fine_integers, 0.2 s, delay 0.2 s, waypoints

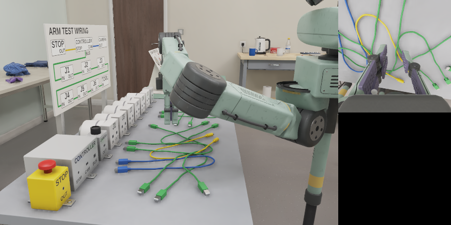R 600 -126 106, -1 1 -100, 24 -97 -1, 30. Base. Camera 461 804 398, 15 -95 -28, -99 -15 0
60036,-12626,10622,-31119,-3786,172,3001,0,0,0

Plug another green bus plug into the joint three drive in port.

64527,-22051,9622,-31227,3559,-45,3004,8,22,-2
